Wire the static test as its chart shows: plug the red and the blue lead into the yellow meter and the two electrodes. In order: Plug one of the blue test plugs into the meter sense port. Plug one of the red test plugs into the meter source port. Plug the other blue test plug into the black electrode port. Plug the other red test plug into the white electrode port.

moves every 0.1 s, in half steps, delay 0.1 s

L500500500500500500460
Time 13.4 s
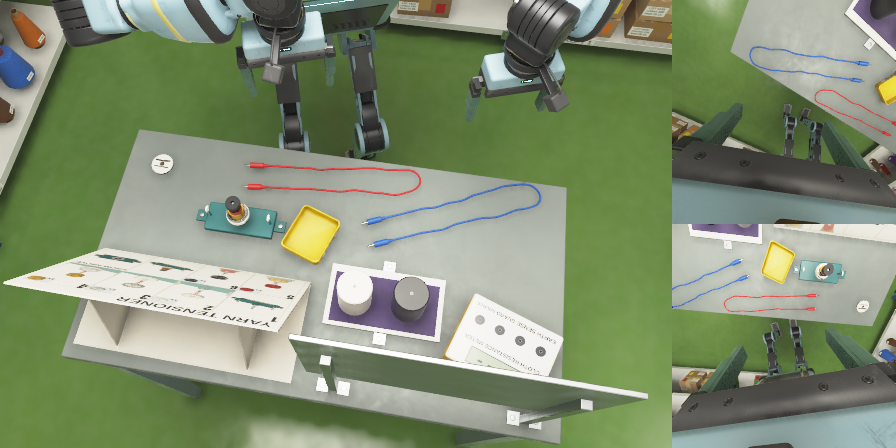C568 R474688388500600499401500485110e404661403 L562707388500600499401500484110e609676445

L498502499500498500460
L493504498500494502460
L484512494503486503460
L475518490503478503460
L468526488503472505464
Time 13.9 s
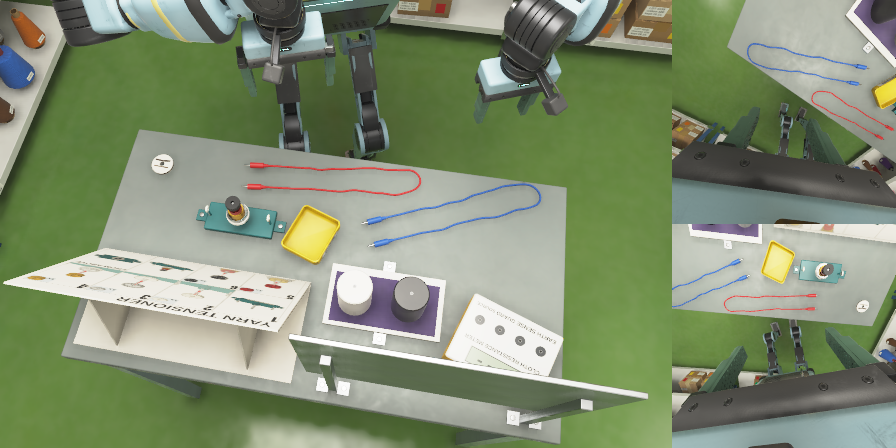C568 R474688388500600499401500485110e404661403 L559709387499600500403499477058e608676444

L461528485504468507500
L459530484504464507500
L459532484506462507500
L459532484506462507500e485500481
L459532484504464507500e483498482
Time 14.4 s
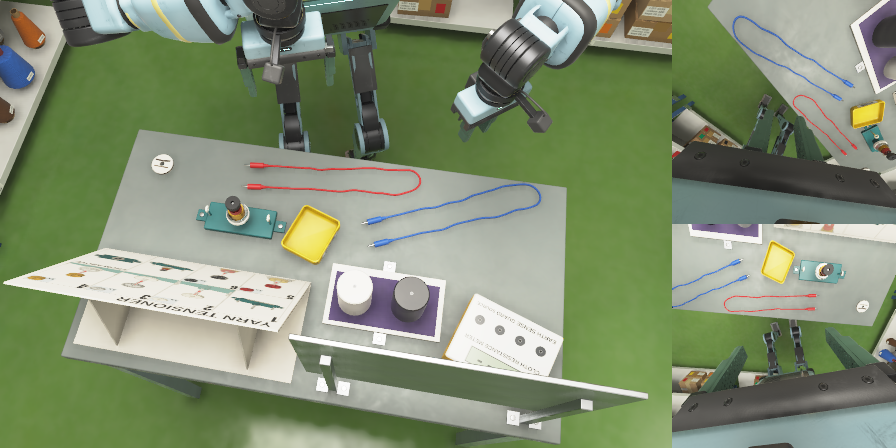C568 R474688388500600499401500485110e404661403 L550716383493600503413495450030e604677438

L456530482504464507500
L458532482504462509500
L458530482504462509500
L459530484504464507500
L459532484504464507500
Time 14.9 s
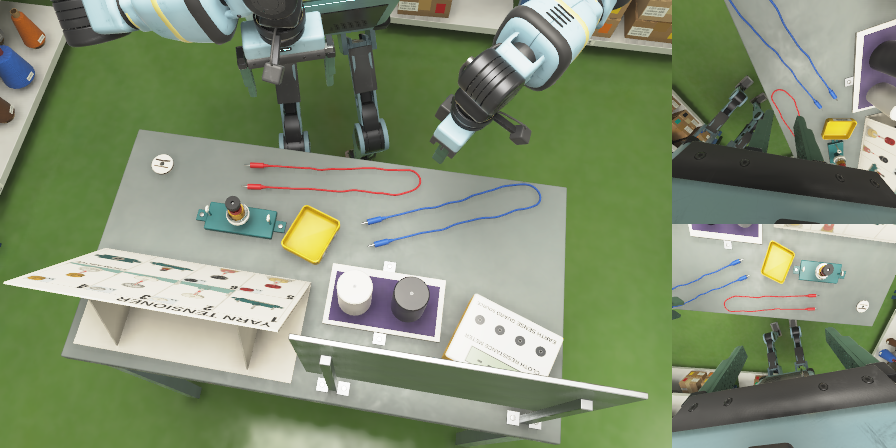C568 R474688388500600499401500485110e404661403 L537725378483599504439493421030e600678432

L458532482504464507500
L458530482504464507500e481502482
L458530482504464507500e481500484
L458530482504462509500
L458532482504462509500
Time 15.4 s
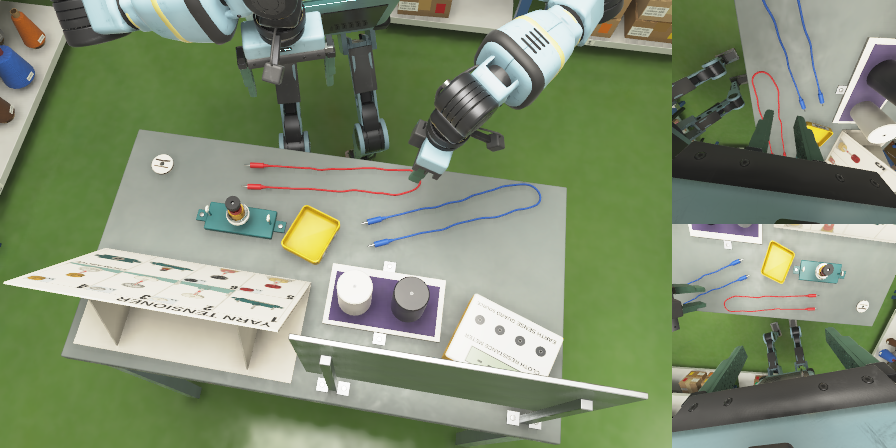C568 R474688388500600499401500485110e404661403 L526734373476597501469493405030e595680427

L460534481504464507500
L460538481504464507500
L461548483504464507500
L465560484504466507500e483516482
L470566487504468507500e480516480
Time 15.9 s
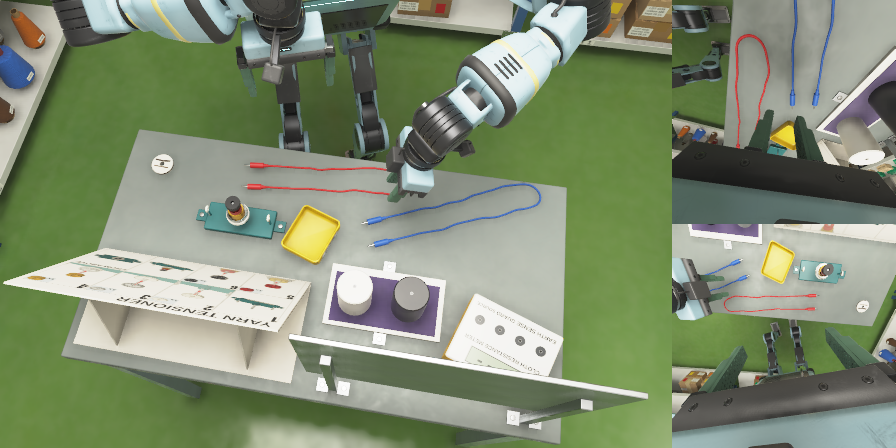C568 R474688388500600499401500485110e404661403 L515745368470595496504497400030e590683422

L476564488503470505500
L482552492501478504500
L488534495501486504500
L493518498
hold
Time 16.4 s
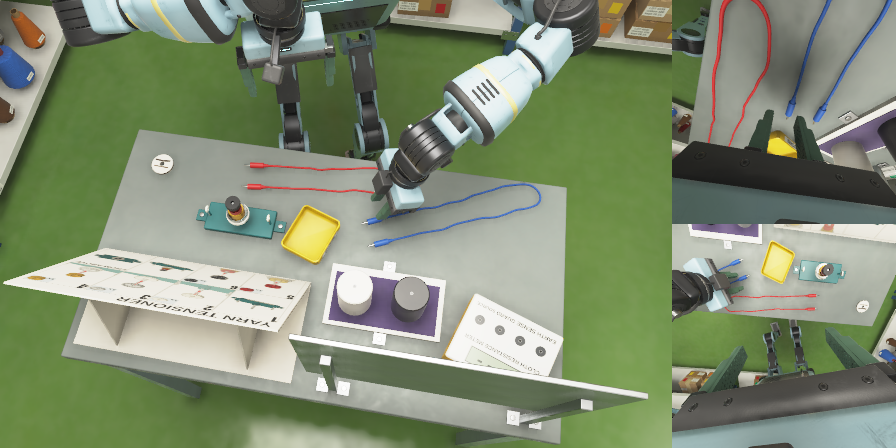C568 R474688388500600499401500485110e404661403 L510758366467594492524500403030e586687418

hold
L500500500500498500490
L499508496
L498516492
L497528488500498500500
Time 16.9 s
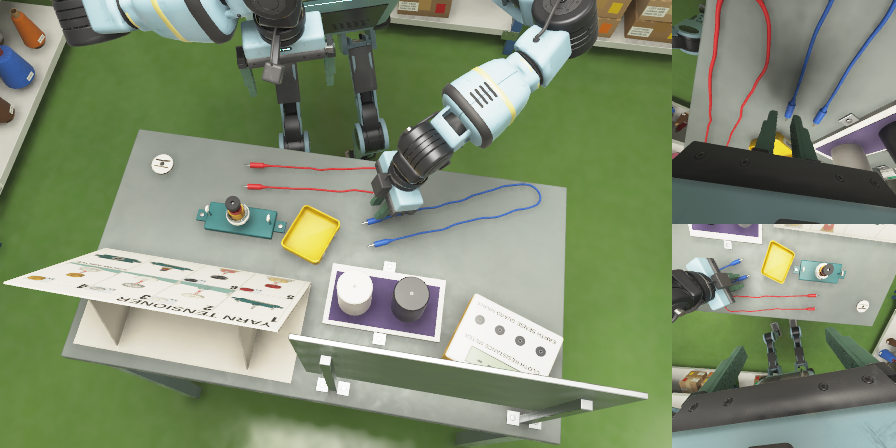C568 R474688388500600499401500485110e404661403 L509760365467594492525500403020e585688417

L497534486
L498532490500498500500
L497526497
L500518500
L500512500
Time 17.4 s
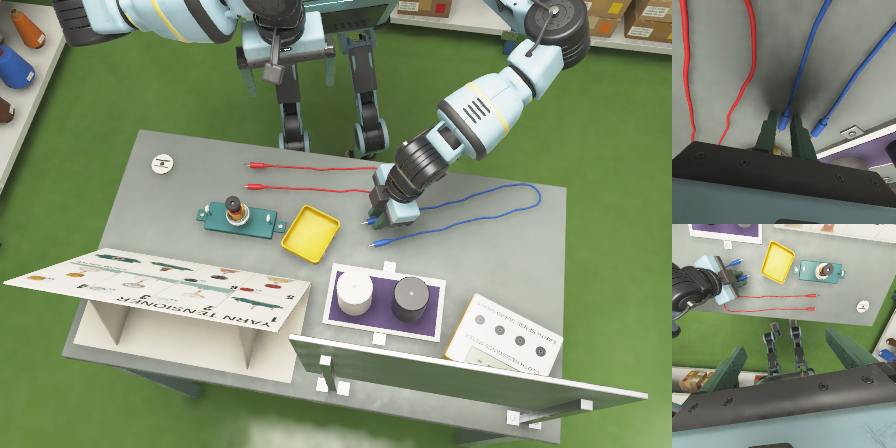C568 R474688388500600499401500485110e404661403 L508767363467594491526500404019e583692415

L500514500
L500514500500500500480
hold
hold
hold
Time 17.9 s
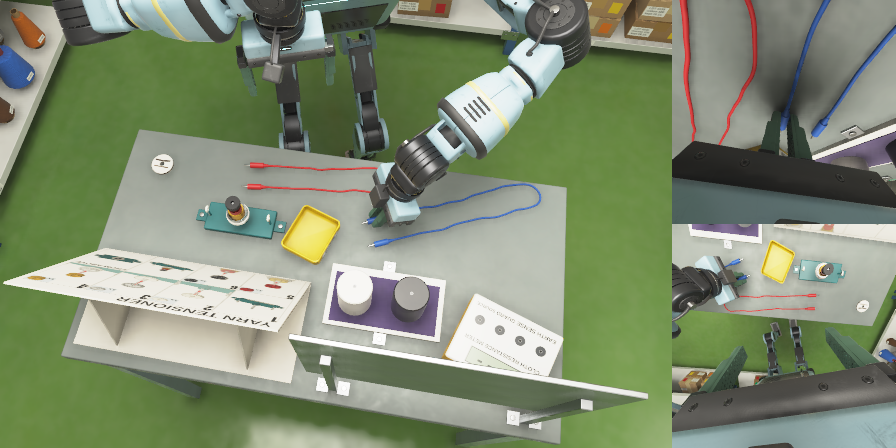C568 R474688388500600499401500485110e404661403 L508767363466594491527500404011e584693415

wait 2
L500506498
L501496498
L507478494499502494500
L512458491498506490500
L518446483496510483500e482460503
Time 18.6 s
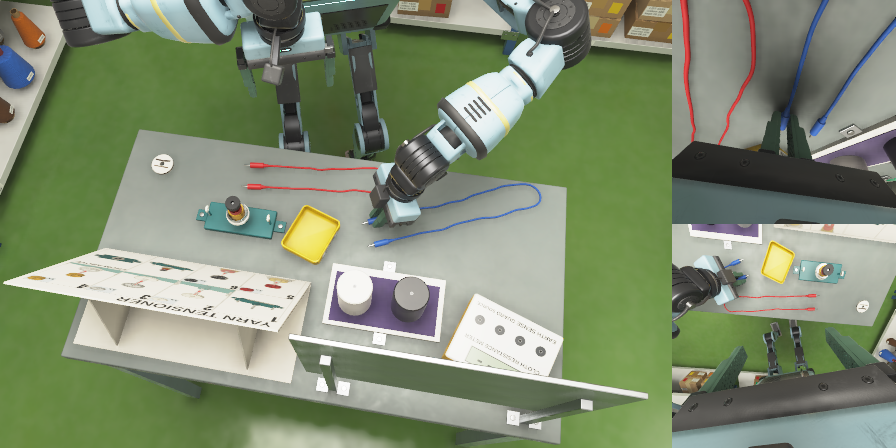C568 R474688388500600499401500485110e404661403 L509765362468594491526499403011e584691415

L527446477492514477500e476454502
L534446471491516471500
L537450468490518470500
L539452465490518468500
L541454465490518468500
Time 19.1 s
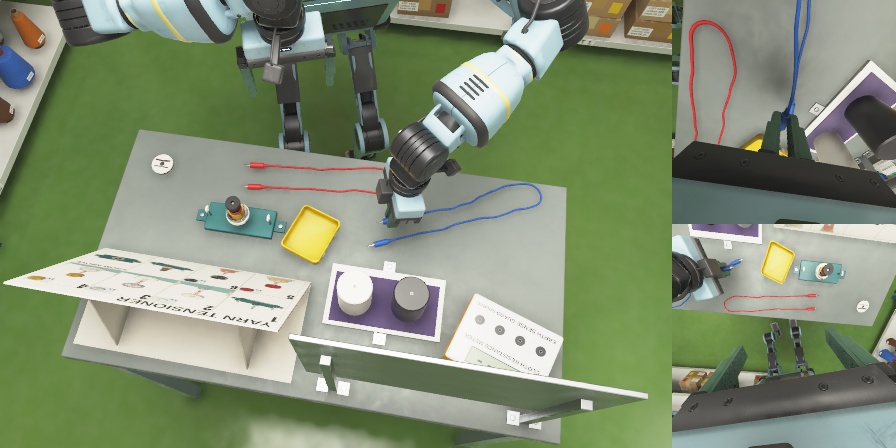C568 R474688388500600499401500485110e404661403 L517751356487598487512488401011e578681416

L542460464490518468500
L544470462490518468500
L545480458489518466500
L547486457489518466500
L547490457490520468500
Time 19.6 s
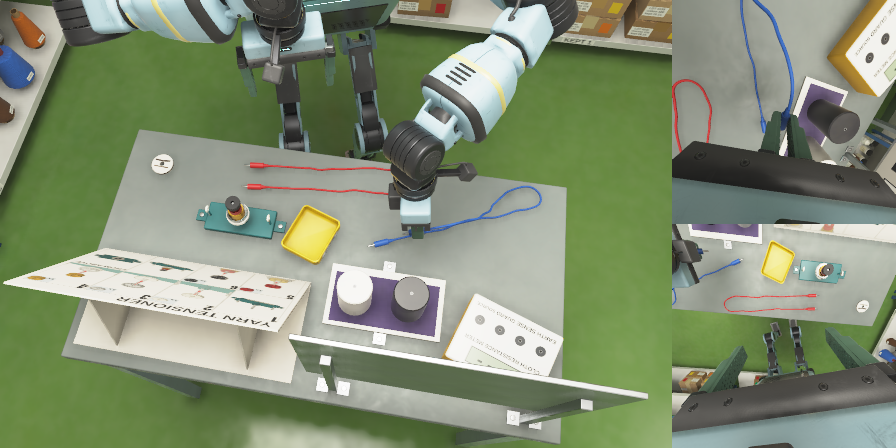C568 R474688388500600499401500485110e404661403 L528742346514596477490478403011e571675416

L548490455490520468500
L548490455490518468500e490512492
L546488455490518468500
L546490455490518468500
L544488456490518468500e498516492
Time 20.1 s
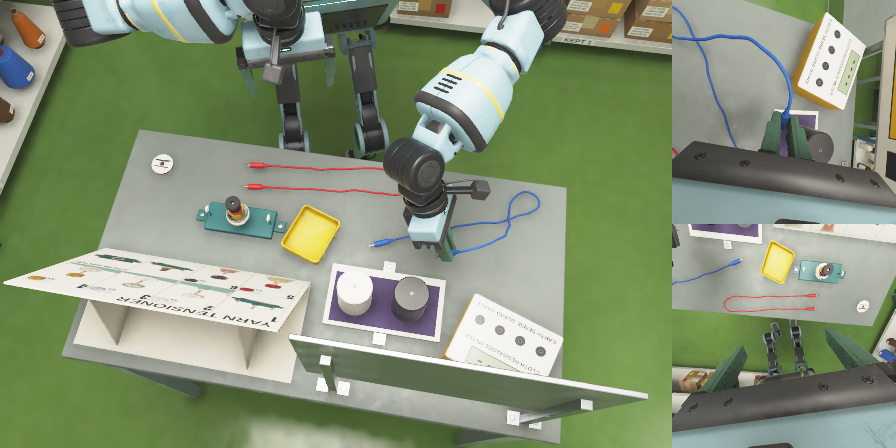C568 R474688388500600499401500485110e404661403 L541739334536586464466476409011e567677414

L544492456490518468500e504522493
L546496455490520468500
L544498456490520468500e504520493
L542496456490518468500e509526494
L542498456490518470500e509526494
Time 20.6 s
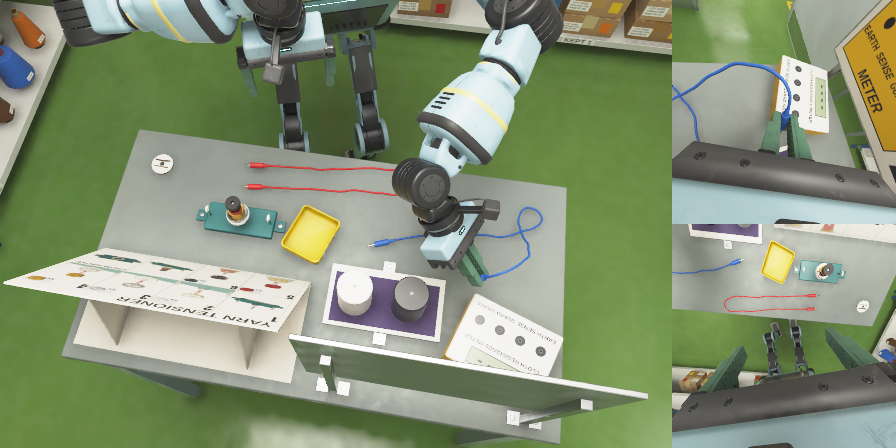C568 R474688388500600499401500485110e404661403 L553737322552568448445481419011e566681412

L542500456490520468500e511528493
L542498454490520468500e511530493
L540500457490518470500e513536493
L537506459491516473500e511534495
L532514465492514477500
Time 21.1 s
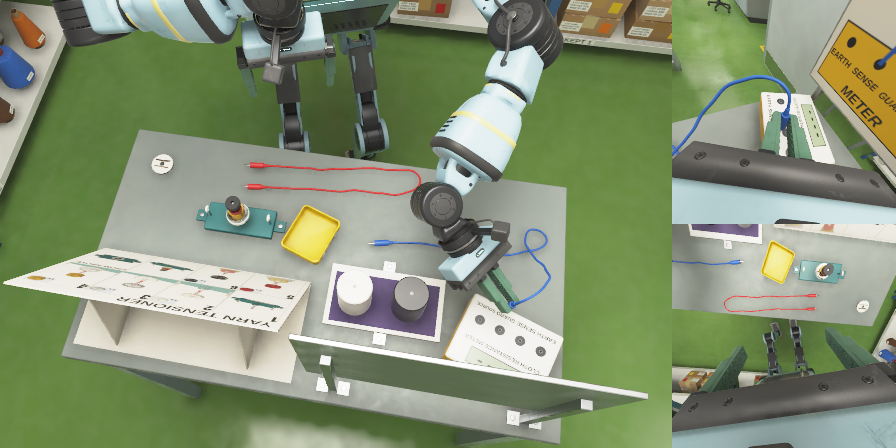C568 R474688388500600499401500485110e404661403 L564736309559546434428493431011e569689410

L526522473494510483500
L517528479495506489500
L509524487
L504516493500502498500
L501506498
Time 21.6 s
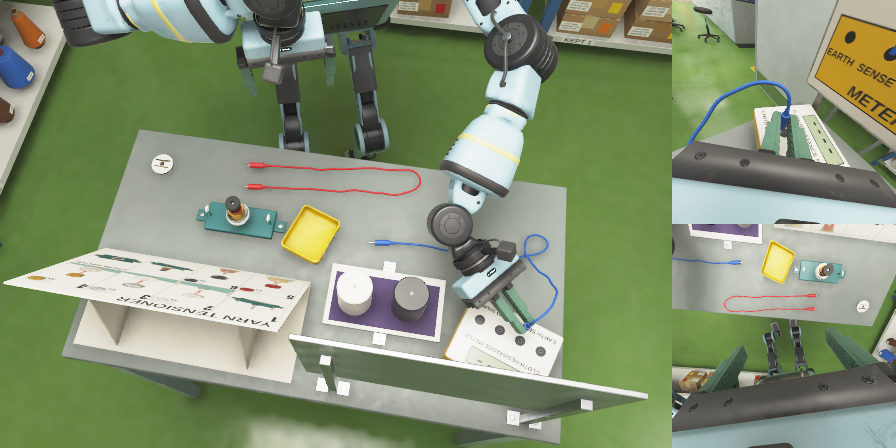C568 R474688388500600499401500485110e404661403 L570742302559534427422500437011e569697408

hold
hold
L501502496
L499504490
L497506486
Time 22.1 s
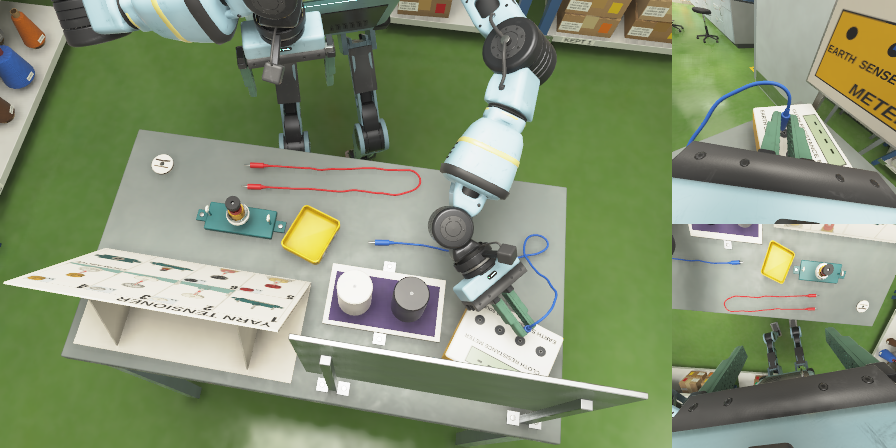C568 R474688388500600499401500485110e404661403 L571743301559534427422500437011e568698408

L497508486
L498508492
L499506496
L500502498
hold
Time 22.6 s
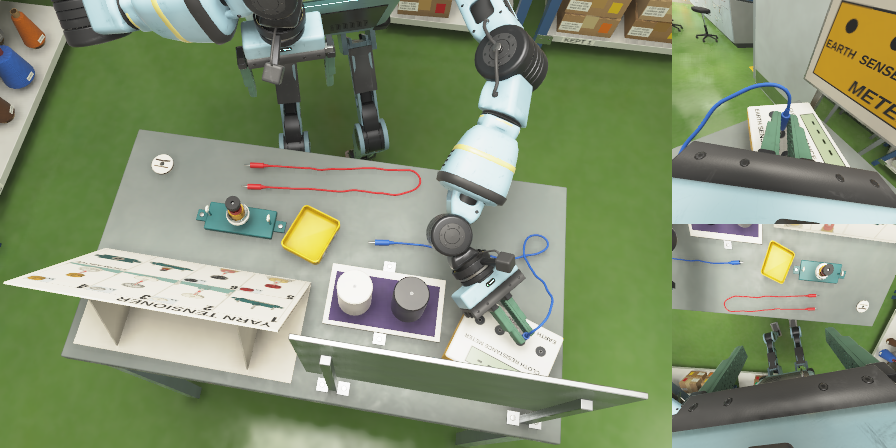C568 R474688388500600499401500485110e404661403 L570745299559534427422500437011e566701407

hold
L500504500
L500508500
L500512500
L500516500
L500524500
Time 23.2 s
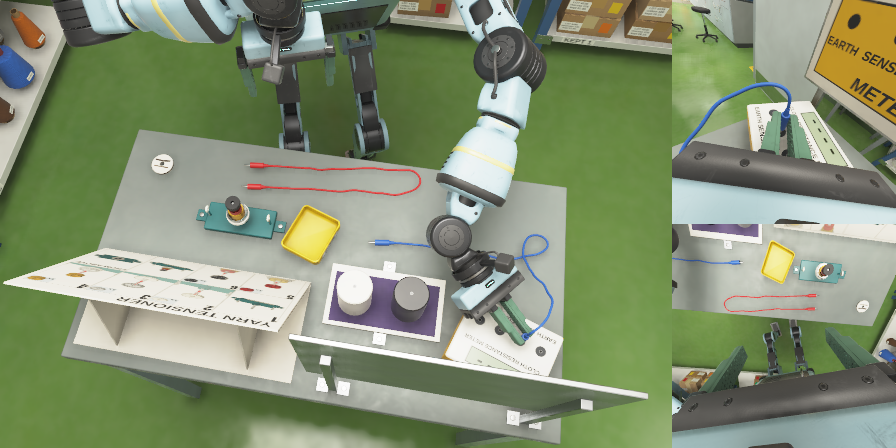C568 R474688388500600499401500485110e404661403 L570746299559534427422500437011e565702406

L500532500
L500532500
L500536500
L500532500
L500526500
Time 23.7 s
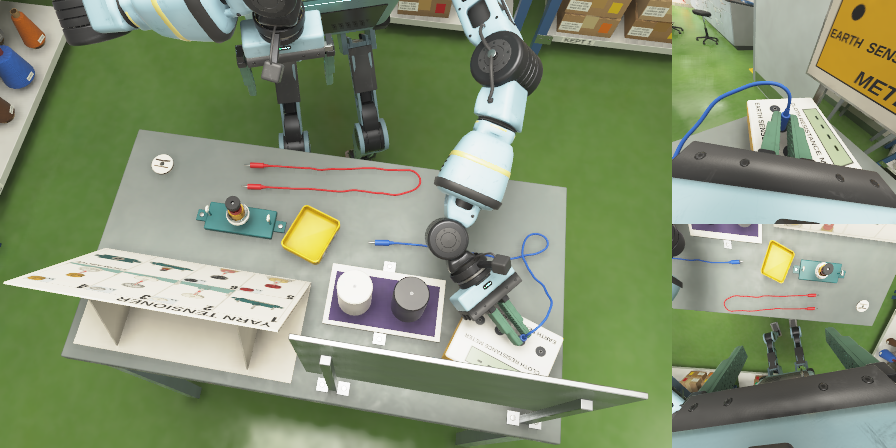C568 R474688388500600499401500485110e404661403 L570749299560532426422500437011e564704406

L500512500
L500500500
L500496500
hold
L500500500
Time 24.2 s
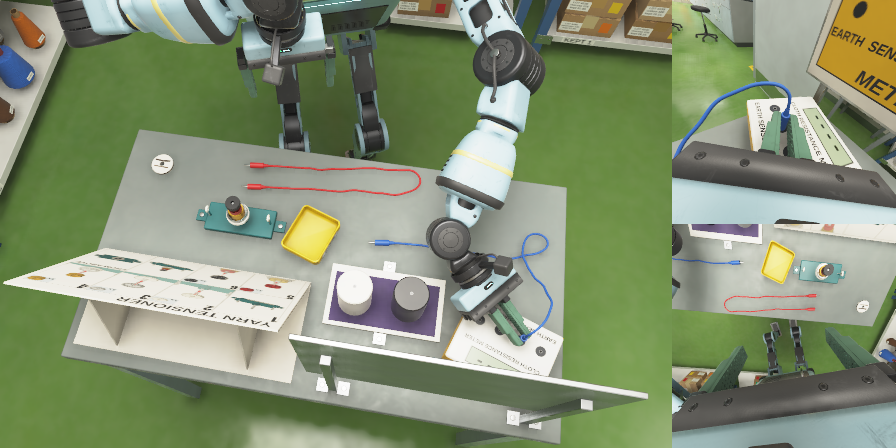C568 R474688388500600499401500485110e404661403 L570749299559535427422500437011e565703406

L500502500
L500504500
hold
hold
R491504498 L500504500500500500515
R480508495
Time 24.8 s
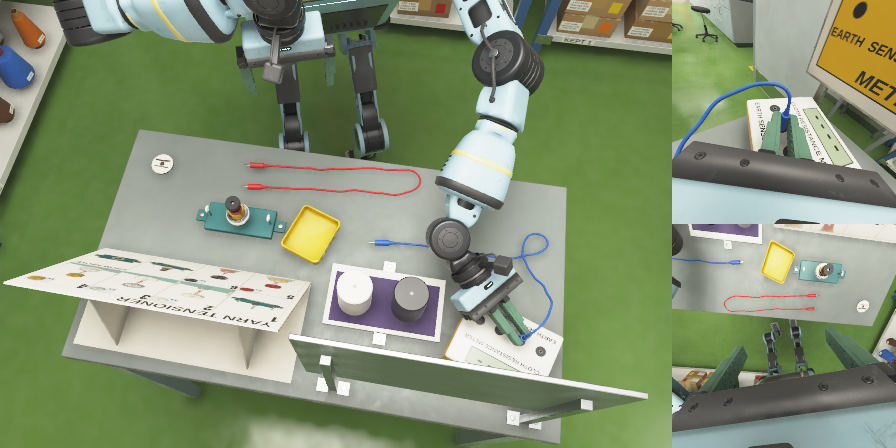C568 R474688388500600499401500485110e404661403 L570749299559534427422500437011e565703406

R460514490 L497500505
R443520488 L490494511500500502504
R424526484e432526507 L483490521
R413530481e421530514 L473486530503498503500
R406532479e420536517 L460484543504496507500
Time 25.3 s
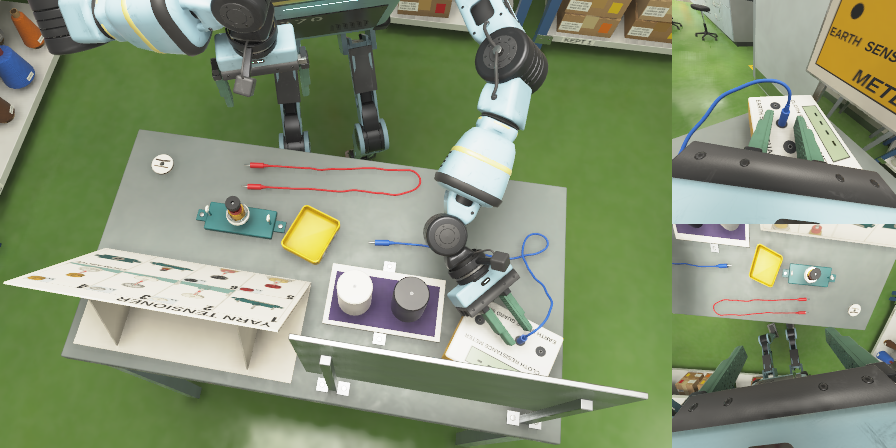C568 R462693385500600499401500485110e392666404 L568748301559535427422500437030e566701407

R406534479e424540519 L446482553508494515500
R406534479e427542523 L433480561512490522500
R406534481e430544526 L424480565513486528500
R406532481e436540531 L417480569516484529500
R410532480e444538531 L415484569516484531500
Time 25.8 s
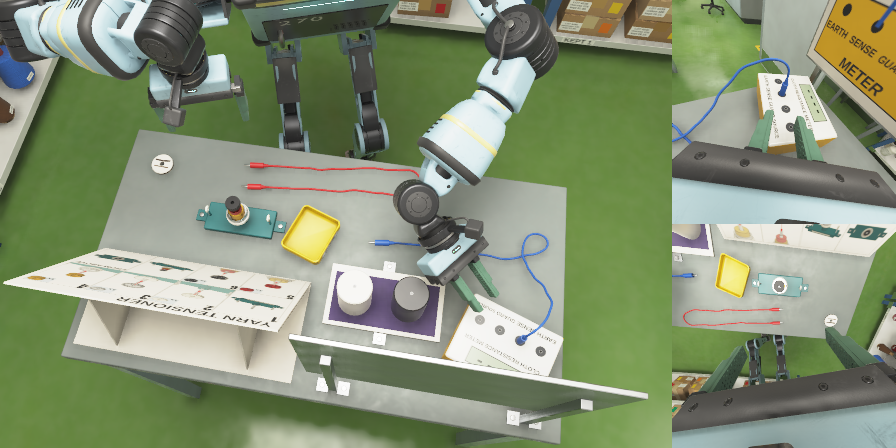C568 R437702380501600499401500485110e372676409 L553743316557549434427493432030e568691409

R421528481e452536529 L413488570516486531500
R434524486e465528524 L411492570516486531500
R454516489 L409500571517484533500
R472508495 L408504569517484533500
R489504497 L406508569517484533500
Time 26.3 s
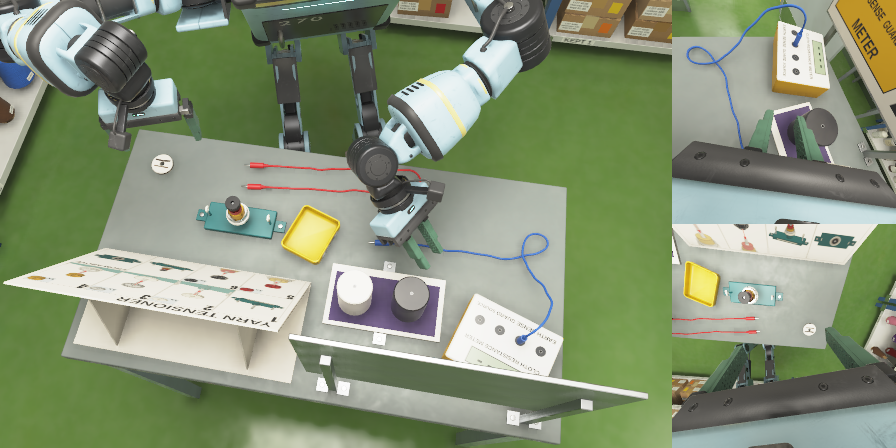C568 R417709376501600499401500485110e360685417 L530740335547572450440485422030e564686409

R498502499 L406510569519484532500
L406510568518486530500
L406510568516486531500
L406508568516484531500
L404508568517484533500
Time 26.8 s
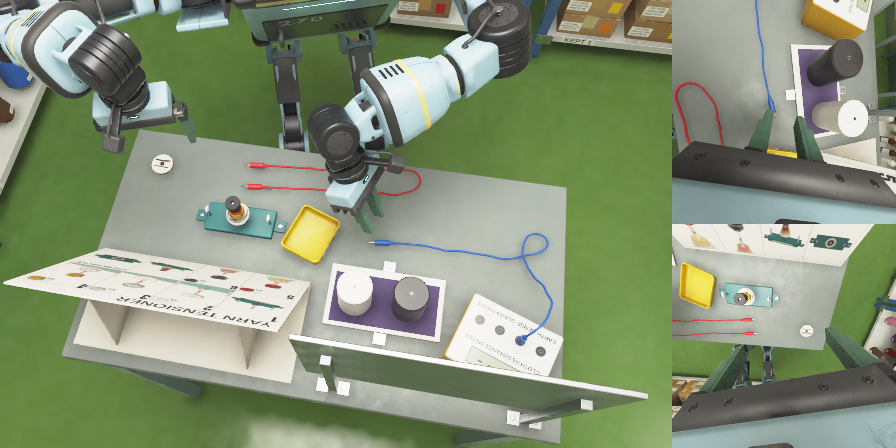C568 R416709375500600499401500485110e359686417 L505743354529590467456482412030e557688408

L406508568517486533500
L406508568516486531500
L408510567516486531500e476516494
L409514565516486531500
L416522561514486531500
